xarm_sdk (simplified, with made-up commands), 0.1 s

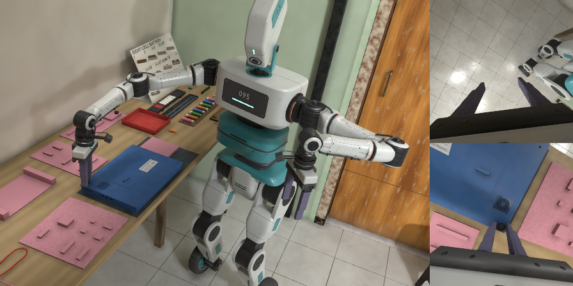R 613 -342 48, 1 0 -100, 85 52 1, 29. L 304 355 175, 0 -1 -100, -57 -82 1, 94. Base. Camera 1450 816 1094, -70 -50 -51, -63 77 12
right.set_servo_cartesian([612.6, -342.4, 48.4, 179.6, 0.0, 121.3])
right.set_gripper_position(192)
left.set_servo_cartesian([304.4, 354.9, 174.7, 179.6, -0.6, -35.0])
left.set_gripper_position(625)
base.move(0.0, 0.0, 0.0)

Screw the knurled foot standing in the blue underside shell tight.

right.set_servo_cartesian([612.5, -342.4, 48.4, 180.1, 0.2, 123.4])
